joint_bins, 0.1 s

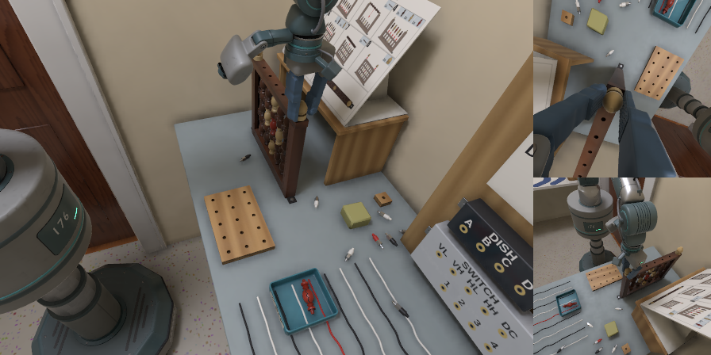R joints -11 45 67 0 67 -102, 699 126 293, -1 0 -100, -92 -38 1, 26. Torso joints 269. Camera 591 -421 690, 6 67 -74, 100 -6 4

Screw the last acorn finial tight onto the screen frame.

128 128 128 128 128 146 0 128
